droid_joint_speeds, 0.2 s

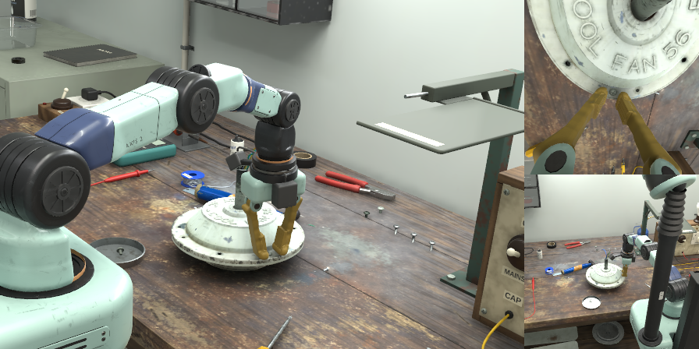R joints -12 70 41 0 65 -65, 481 87 64, 7 2 -100, 97 -23 6, 16. Torso joints 685. Camera -293 -725 599, 63 69 -35, 75 -66 7

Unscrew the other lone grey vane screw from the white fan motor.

[0.00, -0.07, 0.12, 0.03, -0.06, 0.58, 1.00, 0.000]
